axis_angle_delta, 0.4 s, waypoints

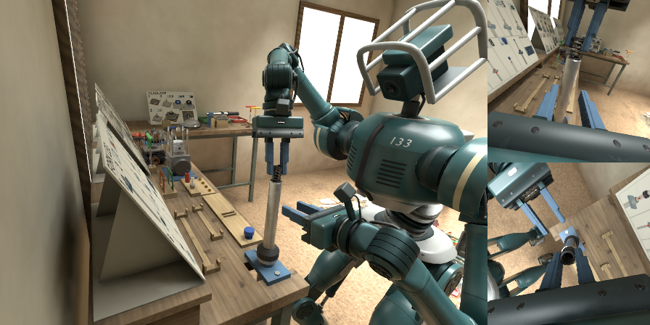R 414 -17 278, 6 27 -96, 98 -19 0, 22. L 401 54 210, 18 -97 -14, -98 -18 0, 35. Base. Camera 722 462 488, -40 -86 -33, -91 40 7

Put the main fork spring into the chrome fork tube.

right position: 0.1 0.0 -0.9; rotation: -0.69 -0.57 -0.45 0.3; gripper: 1.2
left position: 0.0 0.0 0.0
base: 0.0 0.0 0.0
